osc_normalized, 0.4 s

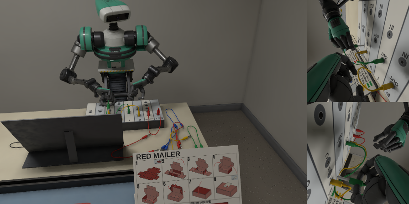R 609 -54 125, 91 5 -42, 0 99 10, 3, tips 17 33 107, 18 57 108, 7 45 63, -10 43 56, -22 42 51. L 605 111 154, 75 -14 -65, 18 98 0, 14, tips 17 -27 107, 17 -68 108, 6 -44 75, -10 -41 66, -21 -39 60. Base. Camera 2044 24 924, -87 12 -48, 13 99 0

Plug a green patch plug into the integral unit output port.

[0.004, -0.001, -0.005, 0.000, 0.000, 0.000, 1.00, 0.000, 0.000, 0.000, 0.000, 0.005, 0.006, 0.000, 0.000, 0.000, 0.000, 0.000, 0.000, 0.000, 0.000, 0.000, 0.002, 0.003, -0.003, 0.000, 0.000, 0.000, 0.70, 0.000, 0.000, 0.000, 0.000, 0.000, 0.000, 0.000, 0.000, 0.000, 0.000, 0.000, 0.000, 0.000, 0.000, 0.000, 0.000, 0.000, 0.000]
